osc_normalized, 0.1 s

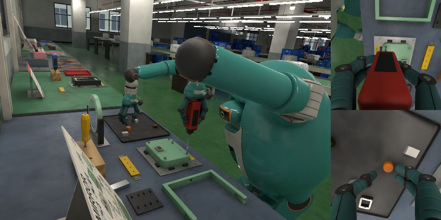R 571 -257 54, 1 -1 -100, 63 78 0, 36, tips 0 -27 146, 12 27 147, -12 26 147. L 306 20 188, 1 0 -100, 88 48 1, 36, tips 0 26 145, 12 -27 146, -12 -27 146. Base. Camera 447 816 483, -5 -95 -31, -100 2 9

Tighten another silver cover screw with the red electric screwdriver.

[0.000, 0.000, 0.000, 0.000, 0.000, 0.000, 0.43, 0.000, 0.000, 0.000, 0.000, 0.000, 0.000, 0.000, 0.000, 0.000, 0.004, -0.001, -0.002, 0.000, 0.000, 0.000, 0.67, 0.000, 0.000, 0.000, 0.000, 0.000, 0.000, 0.000, 0.000, 0.000, 0.000, 0.000, 0.000]
